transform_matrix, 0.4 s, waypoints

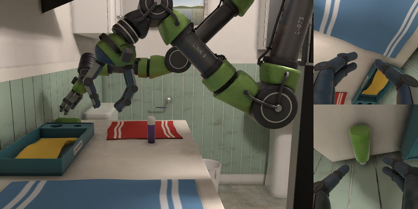R 798 -329 87, 55 -10 -83, 15 99 -2, 64, tips 0 -41 145, 12 40 147, -12 40 146. L 530 248 208, 17 0 -99, 92 35 16, 33, tips 0 26 146, 12 -24 147, -12 -24 147. Base. Camera 416 910 318, 1 -99 -17, -100 -1 0
right matrix: -0.822 0.150 0.549 0.798 0.116 0.988 -0.098 -0.329 -0.557 -0.017 -0.830 0.087; gripper: 0.064; thumb: 0.000 -0.041 0.145; index: 0.012 0.040 0.147; middle: -0.012 0.040 0.146
left matrix: -0.346 0.923 0.172 0.530 0.936 0.351 -0.001 0.248 -0.061 0.160 -0.985 0.208; gripper: 0.033; thumb: 0.000 0.026 0.146; index: 0.012 -0.024 0.147; middle: -0.012 -0.024 0.147
base: 0.000 0.000 0.000

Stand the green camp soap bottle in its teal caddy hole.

right matrix: -0.793 0.220 0.568 0.797 0.178 0.975 -0.130 -0.339 -0.583 -0.002 -0.813 0.060; gripper: 0.065; thumb: 0.000 -0.040 0.145; index: 0.012 0.039 0.147; middle: -0.012 0.039 0.146
